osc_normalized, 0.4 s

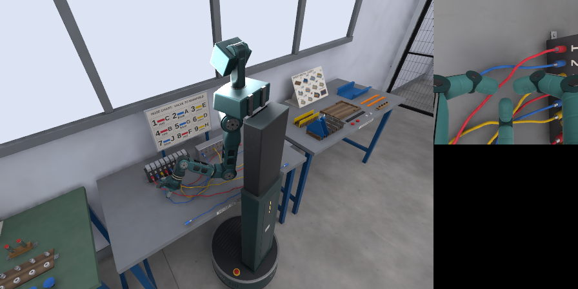R 343 297 73, 60 16 -78, 60 -74 31, 21, tips 0 -19 136, 16 9 137, -16 9 137. Base. Camera -491 653 1030, 57 -55 -62, -73 -68 -8

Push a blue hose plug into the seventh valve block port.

[-0.410, -0.026, -0.024, -0.014, 0.024, 0.429, 0.71, 0.000, 0.000, 0.000, 0.000, 0.000, 0.000, 0.000, 0.000, 0.000, 0.000, 0.000, 0.000]
